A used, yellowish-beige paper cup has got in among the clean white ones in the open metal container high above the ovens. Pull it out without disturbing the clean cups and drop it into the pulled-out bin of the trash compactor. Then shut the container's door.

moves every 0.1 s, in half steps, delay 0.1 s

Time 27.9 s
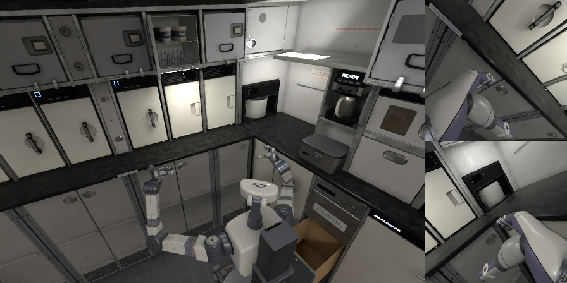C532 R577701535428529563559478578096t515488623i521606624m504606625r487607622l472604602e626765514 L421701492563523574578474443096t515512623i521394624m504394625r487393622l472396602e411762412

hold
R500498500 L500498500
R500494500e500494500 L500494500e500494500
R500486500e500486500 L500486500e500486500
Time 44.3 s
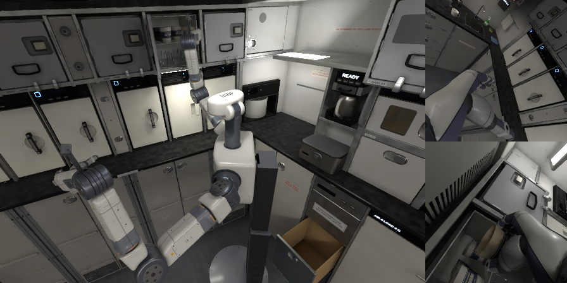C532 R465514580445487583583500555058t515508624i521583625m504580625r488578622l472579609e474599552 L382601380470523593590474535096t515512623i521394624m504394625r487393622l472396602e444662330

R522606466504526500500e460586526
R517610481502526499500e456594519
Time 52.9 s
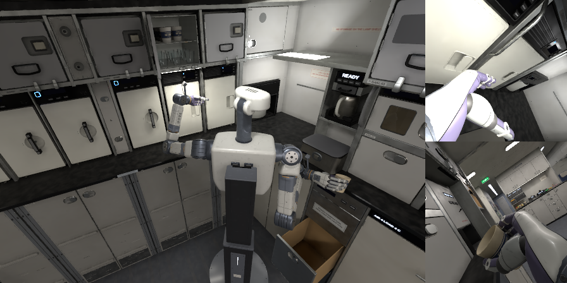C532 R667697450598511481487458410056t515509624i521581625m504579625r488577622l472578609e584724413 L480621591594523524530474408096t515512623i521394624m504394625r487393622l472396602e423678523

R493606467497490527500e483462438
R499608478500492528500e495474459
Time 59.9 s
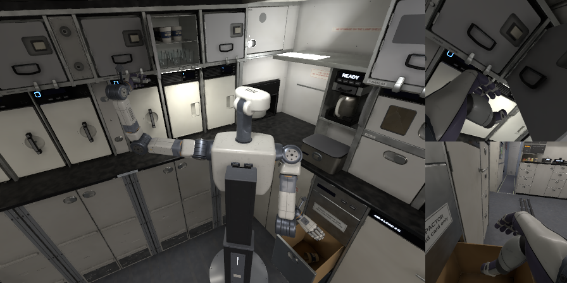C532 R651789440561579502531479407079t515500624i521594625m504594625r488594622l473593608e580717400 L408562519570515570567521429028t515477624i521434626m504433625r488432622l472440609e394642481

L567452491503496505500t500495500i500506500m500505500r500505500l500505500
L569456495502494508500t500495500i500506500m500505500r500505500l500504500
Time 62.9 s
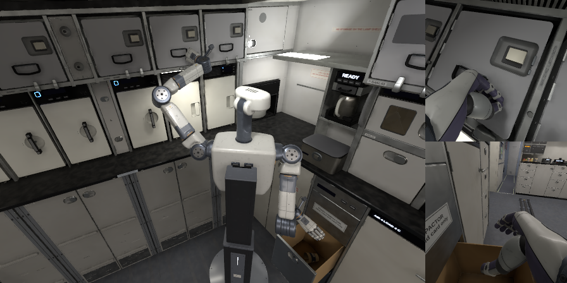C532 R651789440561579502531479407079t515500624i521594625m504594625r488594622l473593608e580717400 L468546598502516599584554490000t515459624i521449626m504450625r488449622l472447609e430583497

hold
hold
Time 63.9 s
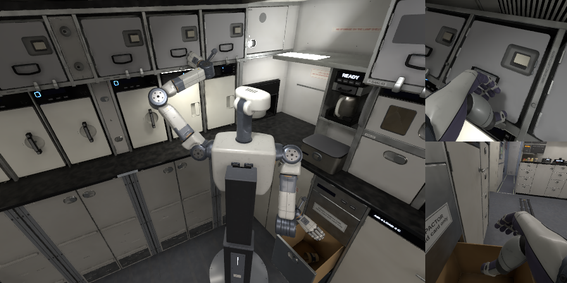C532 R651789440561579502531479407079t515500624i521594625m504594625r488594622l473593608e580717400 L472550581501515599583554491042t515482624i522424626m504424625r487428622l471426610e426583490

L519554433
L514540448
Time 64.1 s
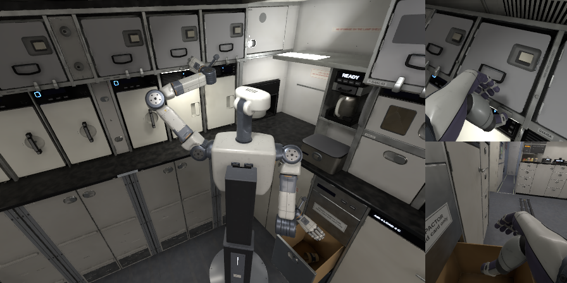C532 R651789440561579502531479407079t515500624i521594625m504594625r488594622l473593608e580717400 L475557573501515599583554491046t515484624i521423625m504423625r488423622l472421610e424584487

L512530461
L507516480
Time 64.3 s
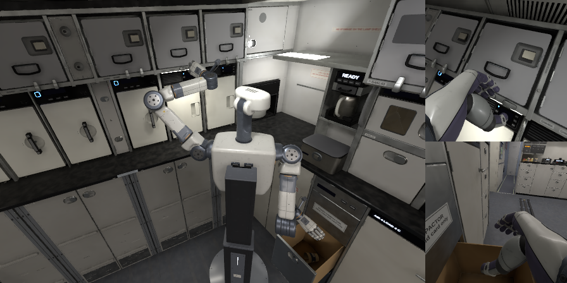C532 R651789440561579502531479407079t515500624i521594625m504594625r488594622l473593608e580717400 L476561567501515599583554491047t515484624i521423625m504423625r488422622l472420609e423584485

L503506494
hold
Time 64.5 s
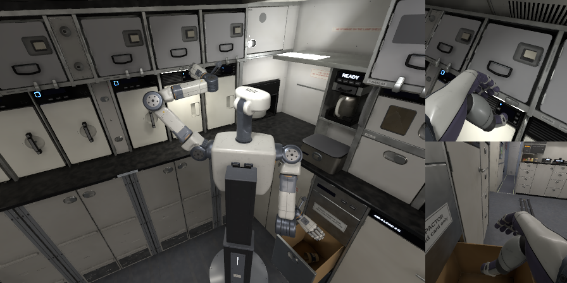C532 R651789440561579502531479407079t515500624i521594625m504594625r488594622l473593608e580717400 L477563564501515599583554491047t515484624i521423625m504423625r488422622l472420609e423584485

hold
hold
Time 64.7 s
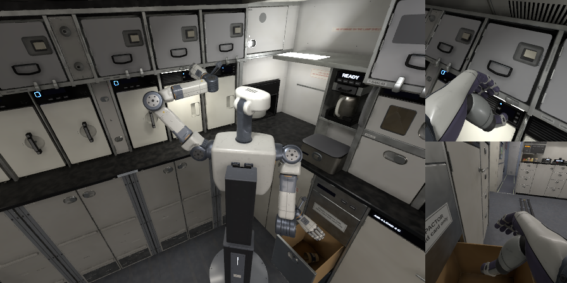C532 R651789440561579502531479407079t515500624i521594625m504594625r488594622l473593608e580717400 L477563564501516599583554491047t515484624i521423625m504423625r488422622l472420609e423584484

hold
hold
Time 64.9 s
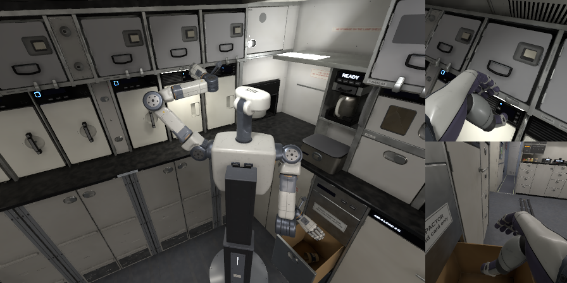C532 R651789440561579502531479407079t515500624i521594625m504594625r488594622l473593608e580717400 L477563565501516599583554491047t515484624i521423625m504423625r488422622l472420609e423584484

hold
hold
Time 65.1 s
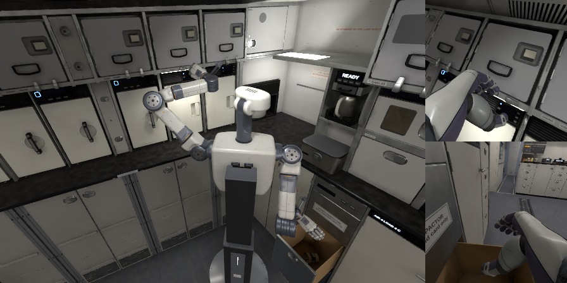C532 R651789440561579502531479407079t515500624i521594625m504594625r488594622l473593608e580717400 L477563564501516599583554491047t515484624i521423625m504423625r488422622l472420609e423584484

hold
hold
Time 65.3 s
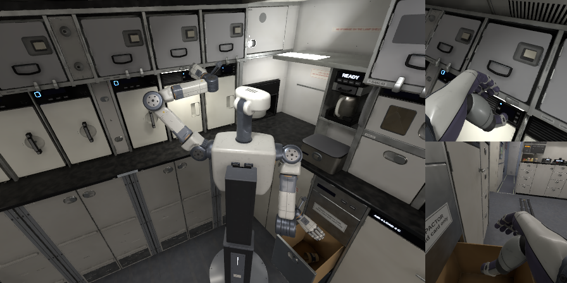C532 R651789440561579502531479407079t515500624i521594625m504594625r488594622l473593608e580717400 L477563565501516599583554491047t515484624i521423625m504423625r488422622l472420609e423584484

hold
hold
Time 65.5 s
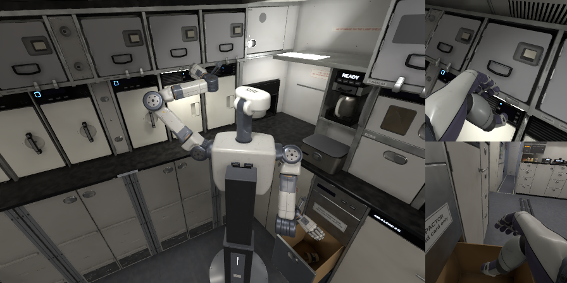C532 R651789440561579502531479407079t515500624i521594625m504594625r488594622l473593608e580717400 L477563565501516599583554491047t515484624i521423625m504423625r488422622l472420609e423584484

done
